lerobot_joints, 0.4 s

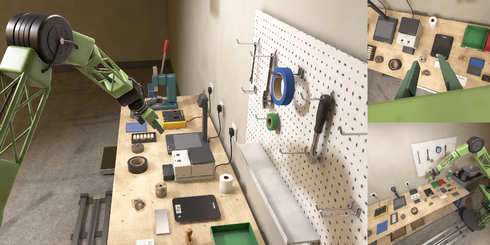R joints -1 37 96 -42 24 -112, 993 -47 451, 46 -26 -85, -50 -86 -1, 44. Torso joints 940. Base. Camera -115 -688 1137, 80 38 -46, 42 -91 -2
{"j1.pos": -1.2, "j2.pos": 37.5, "j3.pos": 96.2, "j4.pos": -42.5, "j5.pos": 23.8, "j6.pos": -112.4, "grip.pos": 42, "t1.pos": 939.6, "forward.pos": 0.0, "left.pos": 0.0, "turn_left.pos": 0.0}

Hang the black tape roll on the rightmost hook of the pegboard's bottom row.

{"j1.pos": -1.2, "j2.pos": 37.4, "j3.pos": 96.3, "j4.pos": -42.6, "j5.pos": 23.8, "j6.pos": -112.3, "grip.pos": 42, "t1.pos": 939.6, "forward.pos": 91.7, "left.pos": 56.9, "turn_left.pos": 9.0}
